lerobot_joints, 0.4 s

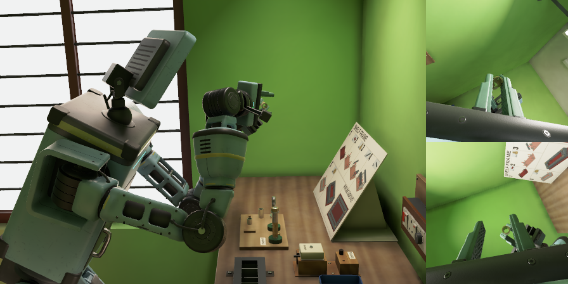R joints 97 12 -23 112 -122 77 107, 539 -8 414, 56 81 -17, -15 -10 -98, 40. L joints 64 2 -6 127 -125 47 48, 525 88 392, 57 -68 46, -63 1 78, 14. Torso joints 386. Base. Camera 500 -1390 662, -8 97 -25, 100 7 -4
{"right_j1.pos": 97.4, "right_j2.pos": 12.1, "right_j3.pos": -23.5, "right_j4.pos": 112.3, "right_j5.pos": -122.3, "right_j6.pos": 77.2, "right_j7.pos": 106.9, "right_grip.pos": 37, "left_j1.pos": 64.1, "left_j2.pos": 2.4, "left_j3.pos": -5.7, "left_j4.pos": 126.7, "left_j5.pos": -124.6, "left_j6.pos": 46.9, "left_j7.pos": 48.4, "left_grip.pos": 13, "t1.pos": 385.8, "forward.pos": 0.0, "left.pos": 0.0, "turn_left.pos": 0.0}

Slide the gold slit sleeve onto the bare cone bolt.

{"right_j1.pos": 97.3, "right_j2.pos": 12.2, "right_j3.pos": -23.4, "right_j4.pos": 112.2, "right_j5.pos": -122.2, "right_j6.pos": 77.1, "right_j7.pos": 106.7, "right_grip.pos": 37, "left_j1.pos": 64.5, "left_j2.pos": 0.8, "left_j3.pos": -5.6, "left_j4.pos": 126.9, "left_j5.pos": -126.9, "left_j6.pos": 47.1, "left_j7.pos": 50.0, "left_grip.pos": 0, "t1.pos": 385.8, "forward.pos": 0.0, "left.pos": 0.0, "turn_left.pos": 0.0}
